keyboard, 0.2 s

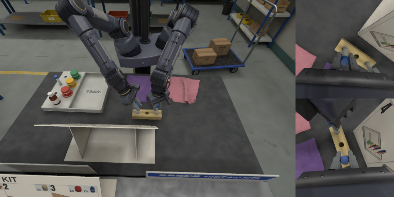R -46 651 473, 48 87 -14, -29 1 -96, 21. L 57 654 471, 0 100 0, -88 0 -48, 20. Base. Camera 747, 1 77 63, 100 -1 0

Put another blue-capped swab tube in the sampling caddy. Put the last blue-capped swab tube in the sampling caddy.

R> d1 r22 x4 L> d1 r21 x4
